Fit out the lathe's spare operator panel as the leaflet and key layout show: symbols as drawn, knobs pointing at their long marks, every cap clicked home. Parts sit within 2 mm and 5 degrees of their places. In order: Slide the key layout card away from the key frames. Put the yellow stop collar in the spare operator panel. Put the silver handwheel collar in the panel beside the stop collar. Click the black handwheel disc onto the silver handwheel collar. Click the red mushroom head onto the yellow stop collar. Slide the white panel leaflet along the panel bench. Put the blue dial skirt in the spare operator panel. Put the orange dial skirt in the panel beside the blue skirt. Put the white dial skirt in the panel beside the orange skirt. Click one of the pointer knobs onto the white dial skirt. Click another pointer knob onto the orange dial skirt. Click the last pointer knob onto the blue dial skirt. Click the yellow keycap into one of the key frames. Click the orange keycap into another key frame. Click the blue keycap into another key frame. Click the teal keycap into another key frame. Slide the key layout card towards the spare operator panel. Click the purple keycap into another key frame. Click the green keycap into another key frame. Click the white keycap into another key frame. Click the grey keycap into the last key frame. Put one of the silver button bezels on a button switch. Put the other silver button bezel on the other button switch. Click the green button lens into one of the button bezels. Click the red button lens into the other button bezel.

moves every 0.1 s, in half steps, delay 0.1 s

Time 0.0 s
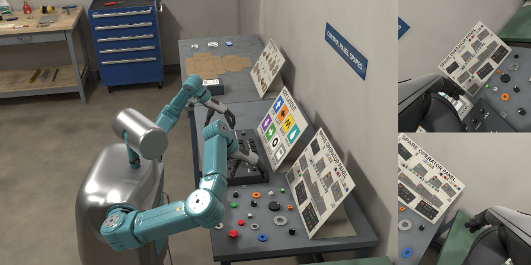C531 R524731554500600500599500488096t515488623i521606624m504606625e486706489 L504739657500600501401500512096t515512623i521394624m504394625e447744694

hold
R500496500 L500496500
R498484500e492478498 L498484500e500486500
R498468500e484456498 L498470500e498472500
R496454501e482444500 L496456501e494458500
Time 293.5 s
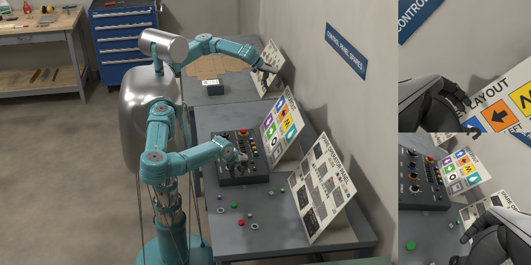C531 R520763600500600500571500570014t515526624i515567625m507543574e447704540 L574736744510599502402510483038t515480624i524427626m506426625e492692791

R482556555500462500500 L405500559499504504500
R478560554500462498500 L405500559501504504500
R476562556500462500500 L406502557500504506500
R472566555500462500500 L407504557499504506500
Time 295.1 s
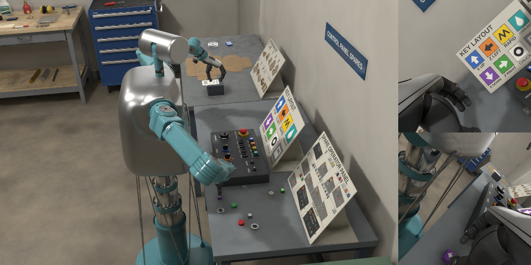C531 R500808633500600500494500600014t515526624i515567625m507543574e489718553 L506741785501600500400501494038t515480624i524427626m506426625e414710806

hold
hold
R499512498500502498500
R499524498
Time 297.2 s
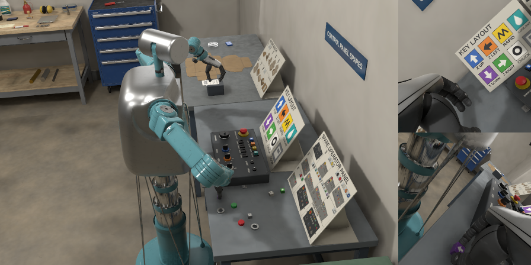C531 R501814632500600500495500600006t515532624i516561625m507544573e489721554 L506741785500600500400500494038t515480624i524427626m506426625e414710806

R512436536m500500497e515478506
R521434557m500500497
R529440575m500500497
R532450586
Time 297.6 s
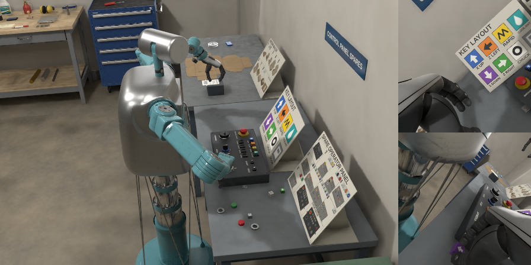C531 R503801639501600500495500600005t515532624i516561625m507544569e492717555 L506741785500600500400500494038t515480624i524427626m506426625e414710806

R533460593m500500497
R536468597500500500500
R535476599m500500497
R537482600
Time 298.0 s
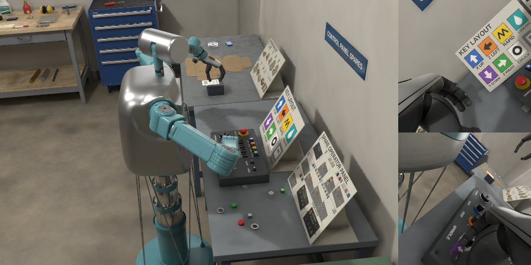C531 R510792658500600500495500600005t515532624i516561625m507544566e505719568 L506741785500600500400500494038t515480624i524427626m506426625e414710806

R537490600m500501498e553504594
R537494602
R537500602
R537504600
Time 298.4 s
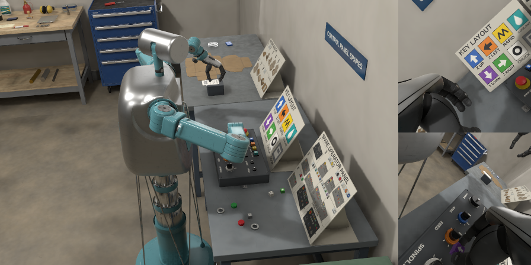C531 R517790679500600500495500600006t515532624i516561625m507545563e517720587 L506741785500600500400500494038t515480624i524427626m506426625e414709806

R537508600
R535512599
R536516597
R536520596e497516602
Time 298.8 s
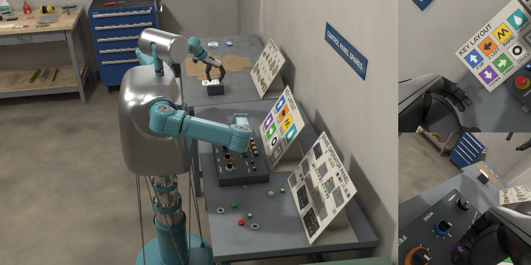C531 R525791700500600500495500600006t515532624i516561625m507545563e521723608 L506741785500600500400500494038t515480624i524427626m506426625e414709806

R534520589
R532520580e478530587
R525522564e471542573
R519524546500498498500e469540558
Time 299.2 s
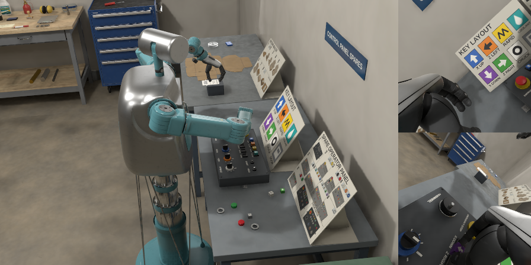C531 R532795719500600500495500600006t515532624i516561625m507545563e519728629 L506741785500600500400500494038t515480624i524427626m506426625e414709806

R514520528e478528540
R507510512500500498500
R501504502
hold
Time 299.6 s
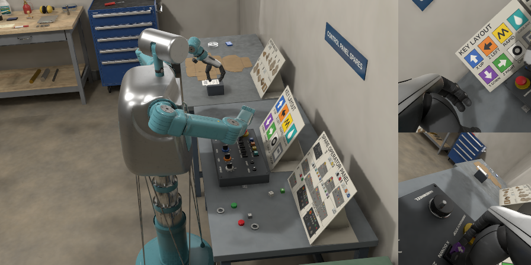C531 R534799726500600500494500600006t515532624i516561625m507545563e514734638 L506741785500600500400500494038t515480624i524427626m506426625e414710806

hold
R502504499500502500500
R502508499
R502510499500502500500
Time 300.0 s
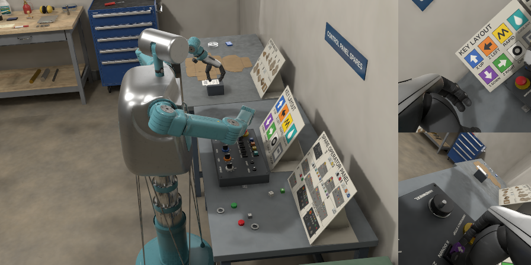C531 R534799726500600500495500600006t515532624i516561625m507545563e514734638 L506741785500600500400500494038t515480624i524427626m506426625e414710806

R500510500
R500512500
R500512500
R500512500
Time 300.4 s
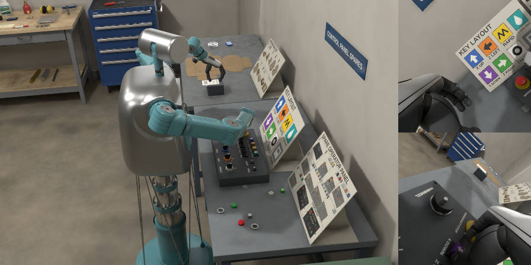C531 R535801726500600500496500600006t516532624i516561625m507545563e513735638 L506741785500600500400500494038t515480624i524427626m506426625e414710806

R502512500
hold
L502502500
hold
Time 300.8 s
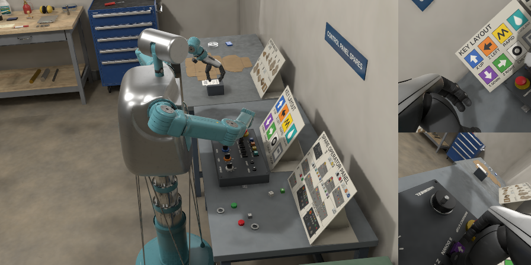C531 R535802726500600500496500600006t516531624i516560625m507545563e513735638 L505741785500600500400500494038t515480624i524427626m506426625e414710806

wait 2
R500504500t500504499i500497499
R500502500t501500500i500499500
R500502500t500499500i500501500
R500498498t500499500i500502500
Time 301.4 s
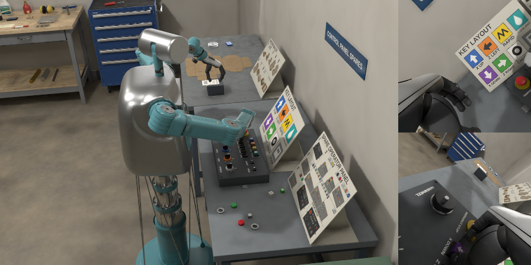C531 R535802726500600500496500600007t516530624i516560625m507545563e513735638 L506741785500600500400500494038t515480624i524427626m506426625e414710806

R500484498t500498500i500503500
R502466499500502500500t500497500i500503500
R507458489500514500500i500503500
R511458474500528500500i500504500m500500502
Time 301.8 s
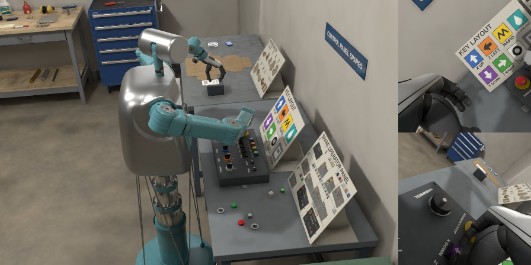C531 R535799726500600500496500600011t516528625i516563625m507545563e514734637 L506741785500600500400500494038t515480624i524427626m506426625e414710806

R517464455500536500500t499499500m500499507e518492436
R525472440500540500500m500498508
R532480430500542500500m499499507
R534484422500540500500m499499503
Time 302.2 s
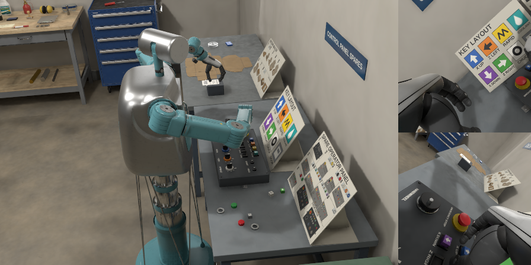C531 R538791718501600500520500598014t515527625i516567625m507543569e518731625 L506741785500600500400500494038t515480624i524427626m506426625e414709806

R535490416500540502500i499500500m500500502
R539496411500540502500m500501502
R540502407500540500500
R540506405500540500500
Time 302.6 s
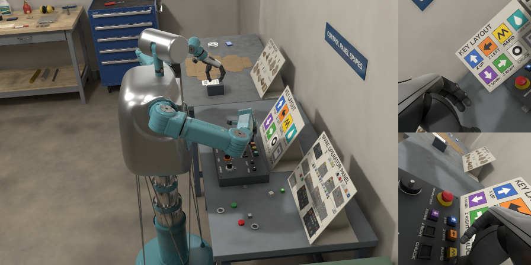C531 R546789700500600500547500588014t515526625i515567625m506543573e518731609 L506741785500600500400500494038t515480624i524427626m506426625e414709806

R543512403500540500500e482504432
R543516401500540500500e481502436
R543520401500540500500
R543522401500540500500
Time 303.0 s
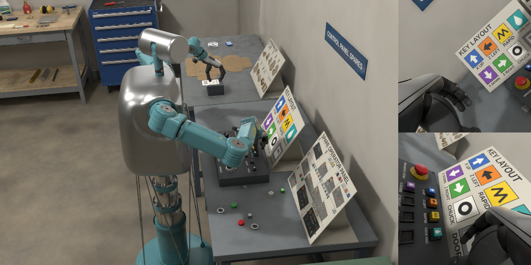C531 R555791680500600500571499571014t515526625i515567625m506544574e515732594 L506741785500600500400500494038t515480624i524427626m506426625e414709806

R543528401500540500500
R541532403498540500500
R540536407498540500500
R541538411500538500500e482508475
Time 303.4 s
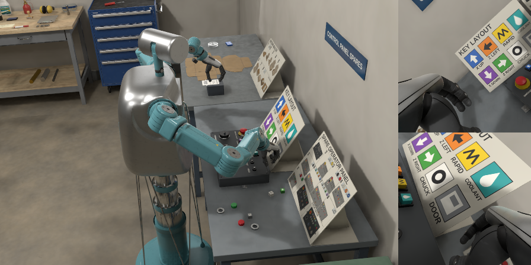C531 R564796660500600500588500547014t515526625i515567625m506544574e509735584 L506741785500600500400500494038t515480624i524427626m506426625e414709806

R537540418500538500500
R530540429500538500500
R522536446500536500500
R516530461498532500500
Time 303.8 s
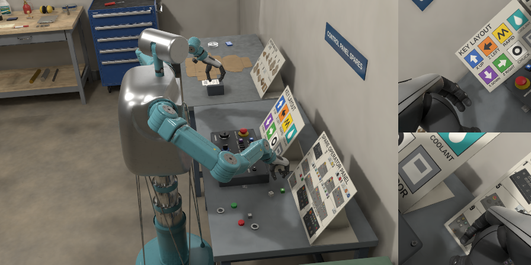C531 R571804643500600500598500521014t515526625i515567625m506544574e505738580 L506741785500600500400500494038t515480624i524427626m506426625e414710806

R509518480499520498500
R503508495
hold
hold
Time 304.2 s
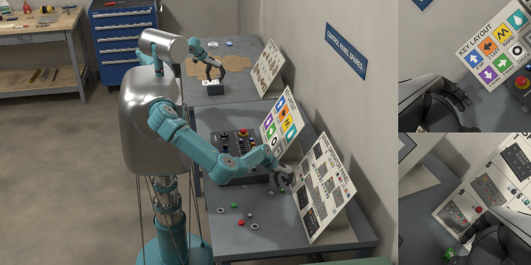C531 R574809637501600500600499506014t515526625i515567625m506544574e504740581 L506741785500600500400500494038t515480624i524427626m506426625e414709806

hold
R500512500500498502500
R500522500
R500528500
R500528500
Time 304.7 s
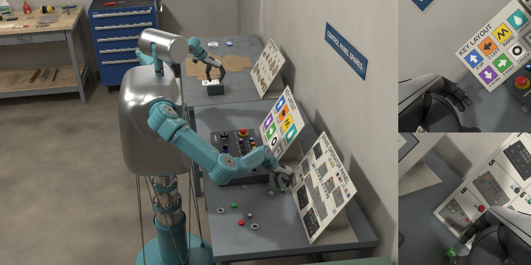C531 R574811637500600500600500507014t515526625i515567625m506544574e504741581 L506741785500600500400500494038t515480624i524427626m506426625e414709806

R500524500
R500516500
hold
R500502500
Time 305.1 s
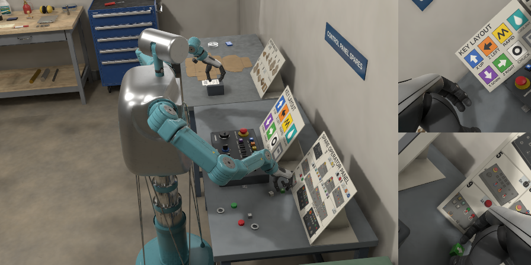C531 R574816637500600500600500507014t515526625i515567625m506544574e504743583 L506741785500600500400500494038t515480624i524427626m506426625e414709806

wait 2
Rt500506500i500495500
hold
Rt500506500i500495500
Rt500505500i501495500
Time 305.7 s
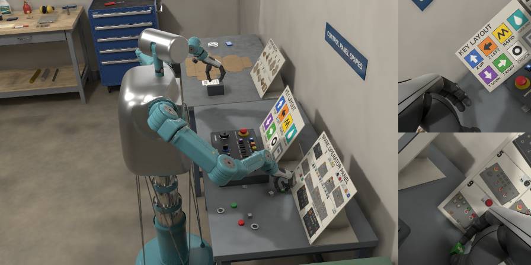C531 R574816637500600500600500507009t515530625i515564625m506544574e503743583 L506741785500600500400500494038t515480624i524427626m506426625e414709806

Rt500501500i500498500
Rt500504498i500496498m500500499
Rt501508497i501492497m500500497
hold
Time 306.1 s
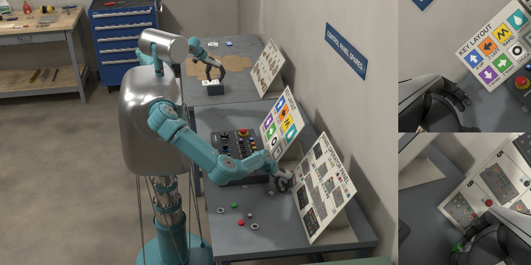C531 R574816637500600500600500507006t515532625i515562626m506544574e503743583 L506741785500600500400500494038t515480624i524427626m506426625e414709806

R500492500m500500497
R500478502m500500497
R496462516500506500500m500500497e511484499
R486452538500516500500m500500497
